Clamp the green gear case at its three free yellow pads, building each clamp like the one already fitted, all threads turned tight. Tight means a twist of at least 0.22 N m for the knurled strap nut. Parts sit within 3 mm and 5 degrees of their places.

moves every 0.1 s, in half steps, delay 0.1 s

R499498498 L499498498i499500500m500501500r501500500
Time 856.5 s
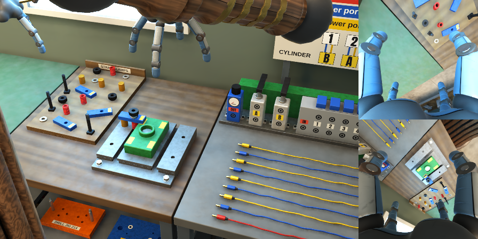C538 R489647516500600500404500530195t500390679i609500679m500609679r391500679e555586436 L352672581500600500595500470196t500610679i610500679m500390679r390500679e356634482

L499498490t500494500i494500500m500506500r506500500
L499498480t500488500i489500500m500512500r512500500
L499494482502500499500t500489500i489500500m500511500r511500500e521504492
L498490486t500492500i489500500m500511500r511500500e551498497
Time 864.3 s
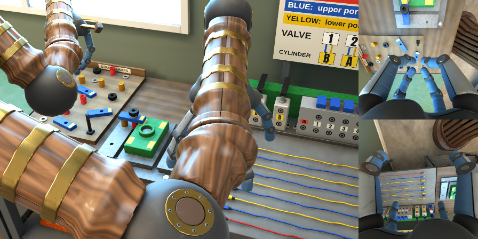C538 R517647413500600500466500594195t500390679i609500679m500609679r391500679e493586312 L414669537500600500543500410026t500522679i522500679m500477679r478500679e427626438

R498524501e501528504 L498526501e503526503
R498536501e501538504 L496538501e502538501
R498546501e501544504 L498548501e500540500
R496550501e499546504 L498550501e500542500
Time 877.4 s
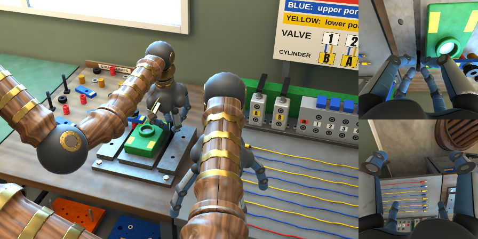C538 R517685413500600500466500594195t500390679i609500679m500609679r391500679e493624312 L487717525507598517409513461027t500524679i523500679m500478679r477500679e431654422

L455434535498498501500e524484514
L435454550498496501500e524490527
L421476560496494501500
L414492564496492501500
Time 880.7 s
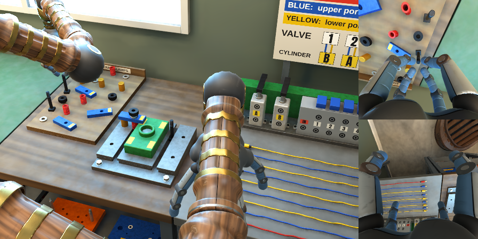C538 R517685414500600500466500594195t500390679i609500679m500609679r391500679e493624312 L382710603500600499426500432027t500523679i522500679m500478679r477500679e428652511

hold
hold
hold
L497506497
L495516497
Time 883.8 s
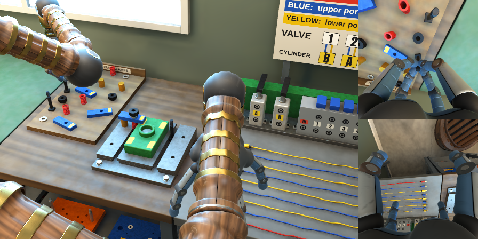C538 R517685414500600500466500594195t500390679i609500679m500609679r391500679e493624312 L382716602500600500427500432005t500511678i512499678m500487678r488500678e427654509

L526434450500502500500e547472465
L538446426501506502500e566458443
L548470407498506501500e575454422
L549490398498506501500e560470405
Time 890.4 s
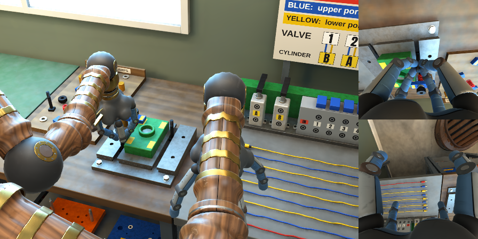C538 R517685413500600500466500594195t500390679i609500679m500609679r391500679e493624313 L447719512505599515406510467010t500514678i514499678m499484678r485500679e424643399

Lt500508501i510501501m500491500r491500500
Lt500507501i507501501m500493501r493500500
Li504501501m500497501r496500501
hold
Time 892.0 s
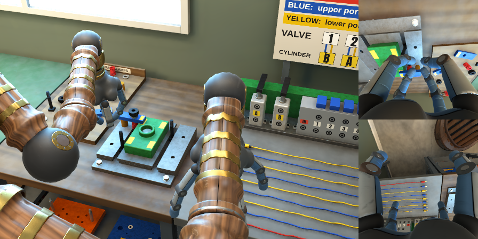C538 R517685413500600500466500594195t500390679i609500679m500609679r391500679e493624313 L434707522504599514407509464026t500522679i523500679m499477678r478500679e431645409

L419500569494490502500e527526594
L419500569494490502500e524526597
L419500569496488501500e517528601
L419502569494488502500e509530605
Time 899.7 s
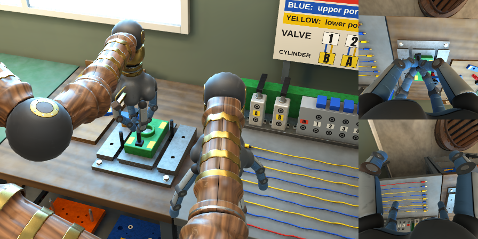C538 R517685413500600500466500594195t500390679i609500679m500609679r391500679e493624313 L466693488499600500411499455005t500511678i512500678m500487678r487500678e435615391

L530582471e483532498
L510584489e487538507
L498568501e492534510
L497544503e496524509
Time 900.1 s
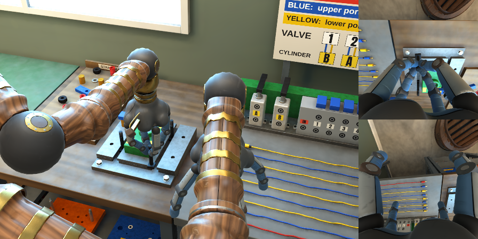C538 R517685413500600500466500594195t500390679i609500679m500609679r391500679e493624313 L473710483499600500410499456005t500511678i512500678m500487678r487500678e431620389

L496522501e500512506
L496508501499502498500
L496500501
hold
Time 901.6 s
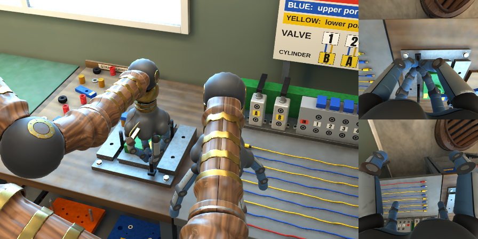C538 R517685413500600500466500594195t500390679i609500679m500609679r391500679e493624313 L472716483499600500409499459005t500512678i512500678m500487678r487500678e430625391

L496506501
hold
hold
hold
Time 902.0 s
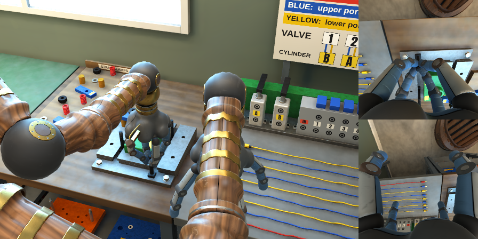C538 R517685413500600500466500594195t500390679i609500679m500609679r391500679e493624313 L472718483499600500408499460005t500512678i512500678m500487678r488500678e430626391

L499502504500502500500
L502502508500504500500
L503502512502504499500
L504502515505502497500
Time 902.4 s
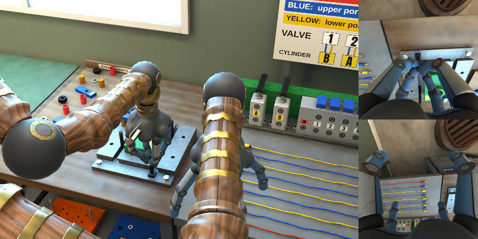C538 R517685413500600500466500594195t500390679i609500679m500609679r391500679e493624313 L473718484499600500408499462005t500512678i512500678m500487678r487500678e430626392

L503502518511500495500
L502502516517500493500
L502502514519500493500
L502502516519500493500
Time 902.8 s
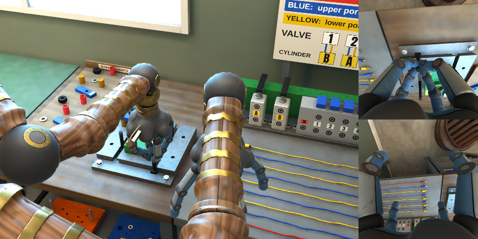C538 R517685413500600500466500594195t500390679i609500679m500609679r391500679e493624313 L474718487502600509407505462005t500512678i512500678m500487678r487500678e427629390

L505502528
L511502541e521508525
L515502550e535506536
L515502550e531508537
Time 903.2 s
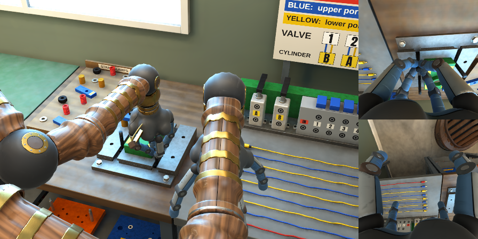C538 R517685413500600500466500594195t500390679i609500679m500609679r391500679e493624313 L476718494504599515408509463005t500511678i511500678m500487678r487500678e426632391

L510502537e520508528
L503502520e510504514
L500502508t499478486i468501477m500534474
hold
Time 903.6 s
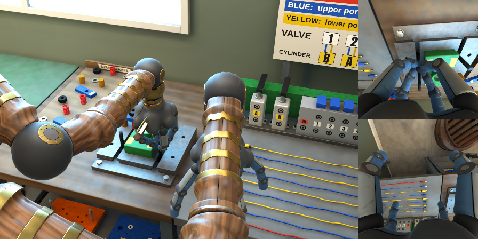C538 R517685413500600500466500594195t500390679i609500679m500609679r391500679e493624313 L478718500504599515408509463005t500511678i511500678m499487678r487500679e431632397

hold
hold
Lt499483489i475501483m500527481r528500480
Lt500494497i491500496m500510495r510500495
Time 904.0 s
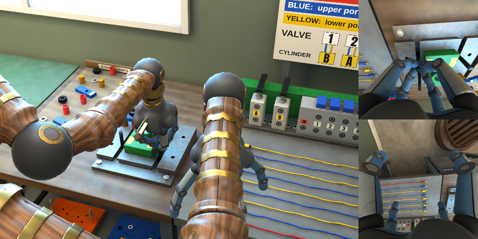C538 R517685413500600500466500594195t500390679i609500679m500609679r391500679e493624313 L479718500504599515408509463005t500511678i511500678m499487678r487500679e431632397

Lt500501500i501500500m500499500r499500500
Lt500501500i501500500
Lt500502499i502500499m500499499r499500499
Lt500502499i502500499m500499499r499500499
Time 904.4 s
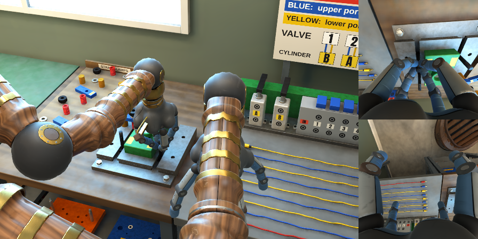C538 R517685413500600500466500594195t500390679i609500679m500609679r391500679e493624313 L479719501504599515408510463009t500513678i513499679m499485679r485500679e431632397

Lt500506500i506500500m500495499r495500499
Lt500512501i512500501m501488500r488500500
Lt500512501i512500501r488500500
Lr492500501
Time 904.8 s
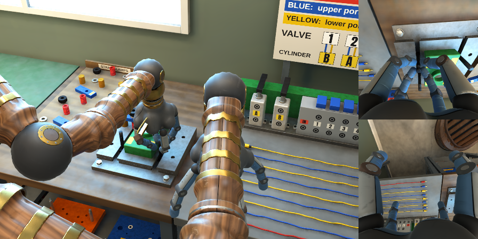C538 R517685413500600500466500594195t500390679i609500679m500609679r391500679e493624313 L479719501504599515408510463024t500521678i521499678m500477678r477500678e430633397

Lt500507502
Lt500506502
Lt500507502
Lt500507503
hold
Lt500506503
L496500501t500507503
L496488501
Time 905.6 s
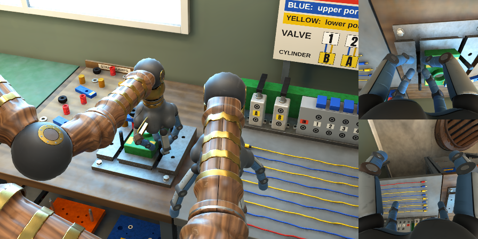C538 R517685413500600500466500594195t500390679i609500679m500609679r391500679e493624313 L479718501504599515408510463035t500526678i527499679m500472679r472500679e431632397

L496474501t500507503
L497460503490500503500t500500501
L497452503479500506500t500496499
L499458504477500506500t500495498
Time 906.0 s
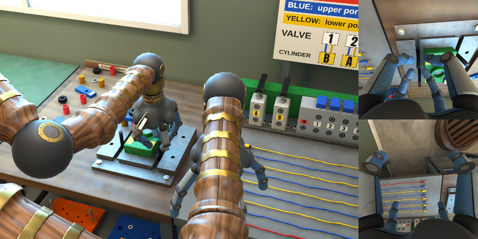C538 R517685413500600500466500594195t500390679i609500679m500609679r391500679e493624313 L478713500503599513408508463041t500533681i527499679m500472679r472500679e433630398

L499470504483500505500
L497484505490500503500
hold
hold
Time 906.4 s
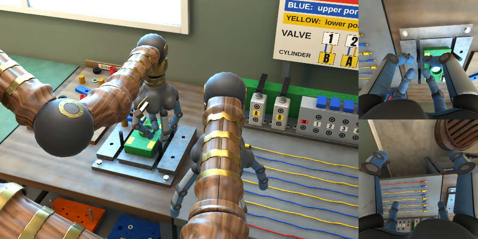C538 R517685413500600500466500594195t500390679i609500679m500609679r391500679e493624313 L479707501500600500407500462037t500528679i527499679m500472679r472500679e441624404

hold
L498500501t500512500i502501500m500507500r498500500
Lm500513495
Lt500514500i502500500m500515493
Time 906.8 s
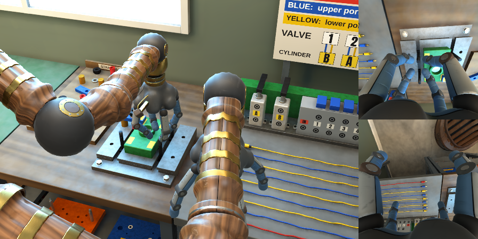C538 R517685413500600500466500594195t500390679i609500679m500609679r391500679e493624312 L478707500500600500407500462038t500531679i528500679m500473679r472500679e441624404

Lm500515492
Lm500514491
Lm500513491
Lm500513490
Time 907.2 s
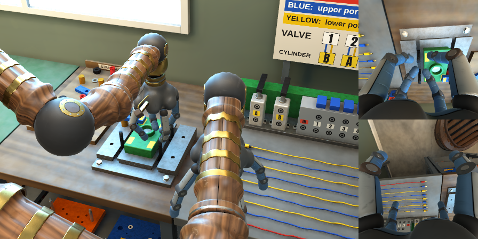C538 R517685413500600500466500594195t500390679i609500679m500609679r391500679e493624312 L479707501500600500407500462033t500545679i529500679m500492670r470500679e441624404

Lm500512490
Lm500512489
Lm500511489
Lm500510488
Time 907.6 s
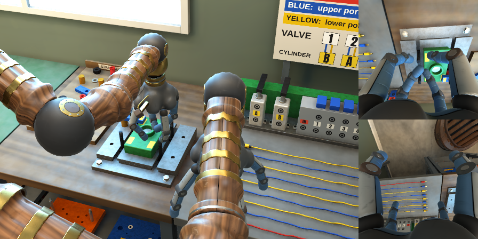C538 R517685413500600500466500594195t500390679i609500679m500609679r391500679e493624312 L479707500500600500407500462018t500545679i529500679m500508657r470500679e441624404

Lm500510488
L497496503m500509487
L491488506m500508487e507492504
L483482513500498500500m500507488e510490506
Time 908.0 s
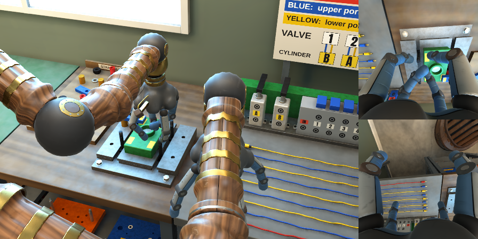C538 R517685413500600500466500594195t500390679i609500679m500609679r391500679e493624312 L479706501500600500407500462005t500545679i529500679m500520642r470500679e441624404

L458486530500488500500m500505490e512496515
L434494549500474500500m500503492e517500526
L421504560500464500500m500501494e522504538
L418510563500456500500m500500495e524506545
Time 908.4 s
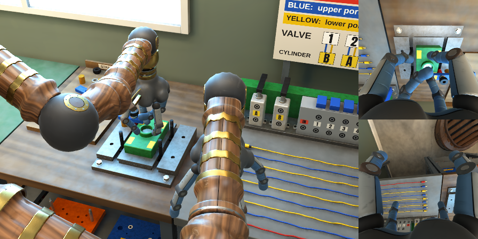C538 R517685413500600500466500594195t500390679i609500679m500609679r391500679e493624312 L470704507500600500412500453000t500545679i530500679m500527629r470500679e444623407

L416514564500450500500m500500495e526506551
L418516563500446500500m500500495e528504557
L415516562501444502500m500500495e529502563
L415516562501442502500m500499495e530500566
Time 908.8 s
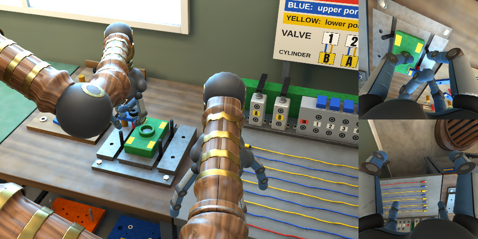C538 R517685413500600500466500594195t500390679i609500679m500609679r391500679e493624312 L453707520501600500434500424000t500545679i530500679m500527622r470500679e449624417

L418516563500440500500m500499495
L416516564500438500500m500499495
L416516564501438502500m500499496
L416516564501438502500
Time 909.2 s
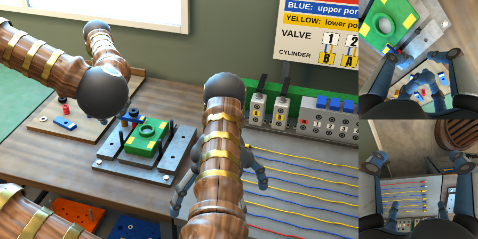C538 R517685413500600500466500594195t500390679i609500679m500609679r391500679e493624312 L434711534501600499475500403000t500545679i530500679m500526616r470500679e456624434

L416516564500440500500e520498598
L415516562500440500500e515498602
L417516561500444500500e506502602
L418516563502446501500e498504602
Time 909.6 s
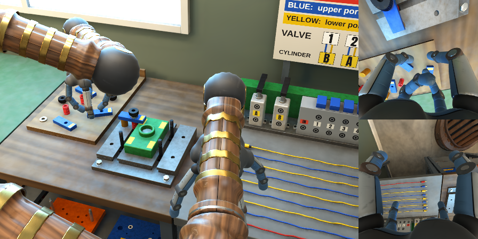C538 R517685413500600500466500594195t500390679i609500679m500609679r391500679e493624312 L416714547500600499522499402000t500545679i530500679m500526613r470500679e459624456

L416516564502450501500e492506602
L418516559500456500500
L429516552500464500500
L443516542502472501500
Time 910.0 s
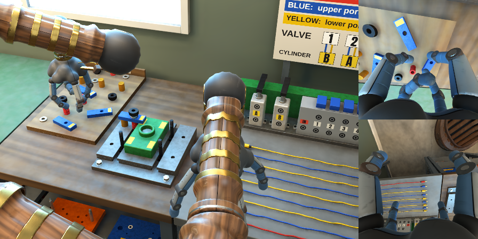C538 R517685413500600500466500594195t500390679i609500679m500609679r391500679e493624312 L398718561501600499556499417000t500545679i530500679m500526613r470500679e457625480

L462514527502484501500
L479510514
L491506505502498499500
hold
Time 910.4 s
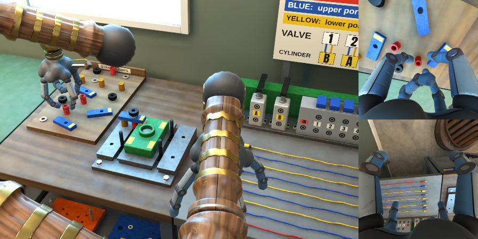C538 R517685414500600500466500594195t500390679i609500679m500609679r391500679e493624312 L390722567500600499567499426000t500545679i530500679m500526613r470500679e454628490

L498498499
hold
hold
hold
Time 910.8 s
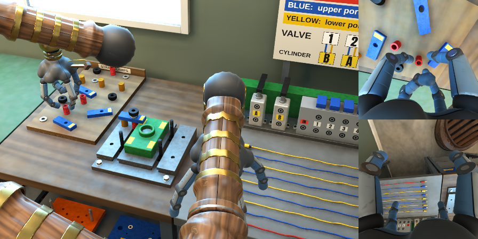C538 R517685413500600500466500594195t500390679i609500679m500609679r391500679e493624312 L389722568500600500568500427000t500545679i530500679m500526613r470500679e454628490

L499500498
hold
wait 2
L497506497
L495514497
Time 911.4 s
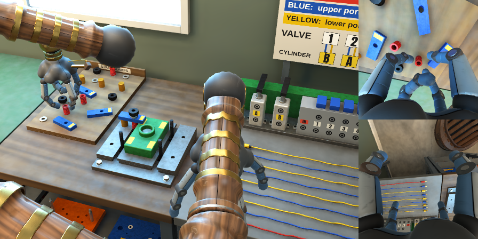C538 R517685413500600500466500594195t500390679i609500679m500609679r391500679e493624312 L389722567500600500568500426000t500545679i530500679m500526613r470500679e454628490

L495520497499500502500
L498524499
L498520499500500500500
L498512499
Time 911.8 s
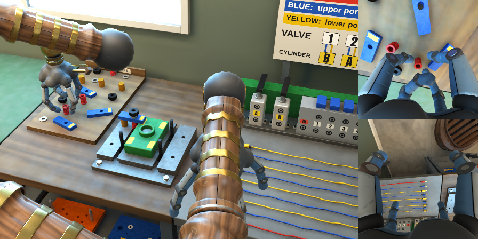C538 R517685413500600500466500594195t500390679i609500679m500609679r391500679e493624312 L389727567499600499568500426000t500545679i530500679m500526613r470500679e453630490

Le502496501
hold
hold
hold
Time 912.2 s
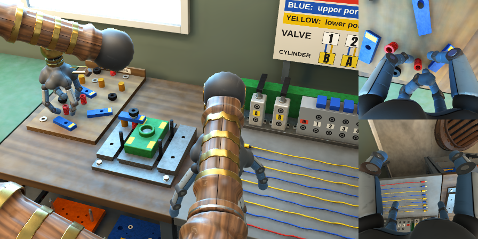C538 R517685413500600500466500594195t500390679i609500679m500609679r391500679e493624312 L389728567500600500568500426000t500545679i530500679m500526613r470500679e453631490

Li493500500r507500500
hold
Li493500500r507500500
Li493500500r507500500
Li493500500r507500500
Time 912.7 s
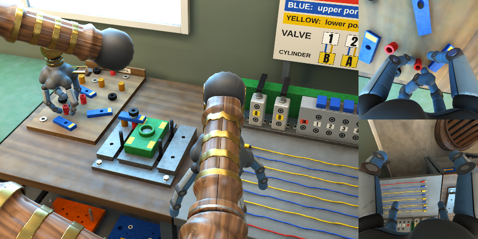C538 R517685413500600500466500594195t500390679i609500679m500609679r391500679e493624312 L389728567500600500568500426000t500545679i523500679m500526613r477500679e453631490

Li493500499r507500499
Li493500499r507500499
Li493501499r507500499
Li493501499r507500499
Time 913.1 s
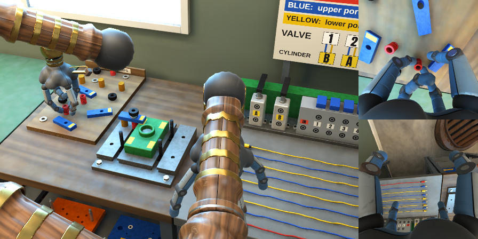C538 R517685413500600500466500594195t500390679i609500679m500609679r391500679e493624312 L389728567500600500568500426000t500545679i519500681m500526613r481500681e453630490

Li493501499r507500499
Lr507500499
Li492500498r508500498
L498500499
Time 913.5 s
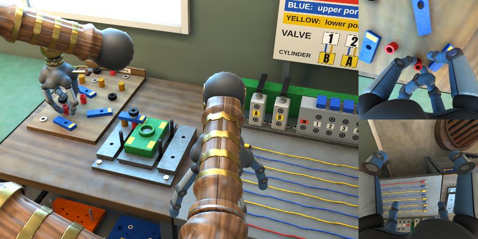C538 R517685413500600500466500594195t500390679i609500679m500609679r391500679e493624312 L389727567500600500568500426000t500545679i519501683m500526613r481500683e453630490

L498490499
L499474498
L509448495
L522428490
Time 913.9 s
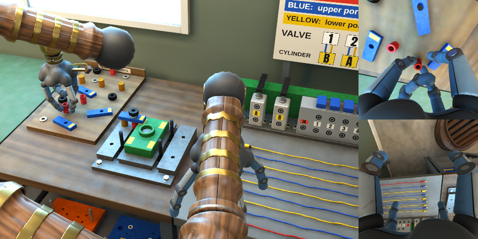C538 R517685414500600500466500594195t500390679i609500679m500609679r391500679e493624312 L389724567500600500568500426000t500545679i519501684m500526613r481500684e453629490

L544426478500496500500
L566436468500492500500e537438445
L581456464500488500500e534438433
L589472462500488500500
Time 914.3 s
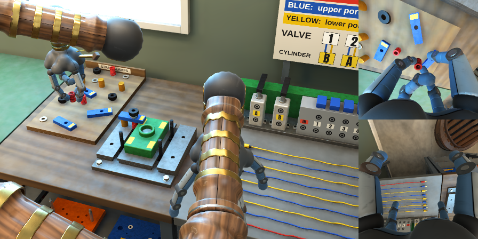C538 R517685413500600500466500594195t500390679i609500679m500609679r391500679e493624312 L401709562500600500571500429000t500545679i519500684m500526613r481500684e460619482

L591482459498488501500
L591484459498486501500
L591484459499484498500
L593484459499484498500e511452431
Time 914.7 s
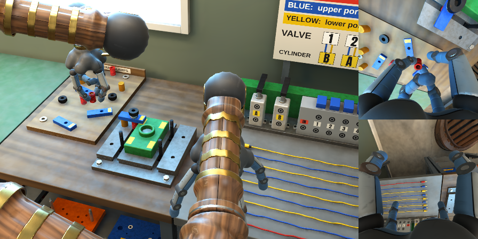C538 R517685413500600500466500594195t500390679i609500679m500609679r391500679e493624312 L422705553500600500578500437000t500545679i519501684m500526613r481500684e465609465

L591484459500484500500e506454438
L591482461500484500500e503458441
L591484461499486498500e500464444
L591484461499486498500e497468451
